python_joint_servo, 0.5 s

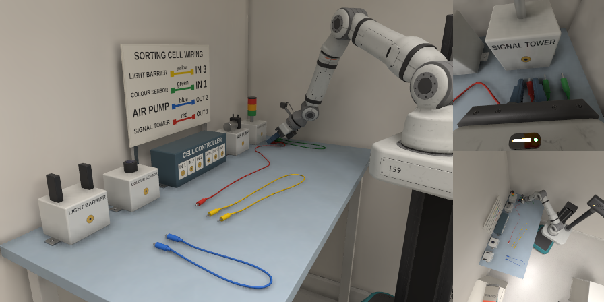R joints 112 60 94 -63 -32 31, -100 -679 15, 22 -71 -67, -96 -29 0, 19. Torso joints 548. Base. Camera 1032 271 406, -65 -71 -29, -74 67 -1
arm.servo_j([1.953, 1.055, 1.643, -1.097, -0.554, 0.538])
arm.gripper.move(0.019)
torso.move(0.548)
base.move(0.000, 0.000, 0.000)

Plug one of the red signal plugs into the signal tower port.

arm.servo_j([1.974, 1.053, 1.688, -1.030, -0.623, 0.448])
